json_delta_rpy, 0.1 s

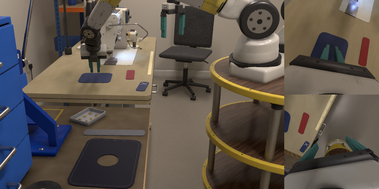R 593 -1 954, 0 0 -100, 0 -100 0, 110. L 767 336 804, 46 -32 -83, -57 -82 0, 20. Camera -452 1124 1224, 70 -62 -36, -66 -75 0

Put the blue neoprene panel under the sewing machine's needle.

{"right": {"position": {"x": 0.0, "y": -0.1, "z": 0.0}}, "left": {"position": {"x": 4.0, "y": -3.5, "z": -7.2}}}
